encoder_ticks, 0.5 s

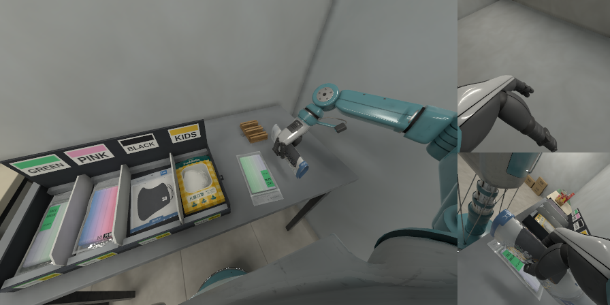R joints 73 73 -75 95 119 -73 -77, 412 -343 130, 0 0 -100, -2 100 0, 0, tips 15 35 124, 21 50 126, 5 50 125. L joints 140 62 -24 134 69 -115 136, 207 298 752, 83 -50 24, -45 -86 -24, 96, tips 15 12 123, 21 -106 124, 4 -106 125. Torso joints 340. Base. Head -20 48. Camera 131 -27 554, 63 -23 -74, -34 -94 0
2873,2882,1194,3134,3400,1222,1169,0,15,35,124,21,50,126,5,50,125,3640,2752,1781,3575,2830,737,3593,96,15,12,123,21,-106,124,4,-106,125,340,0,0,2048,1821,2594

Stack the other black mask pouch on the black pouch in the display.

2953,2730,1177,3265,3298,1297,1475,0,15,36,124,21,49,125,5,50,125,3639,2753,1781,3576,2830,738,3593,96,15,12,123,21,-106,124,4,-106,125,340,0,0,2048,1822,2595
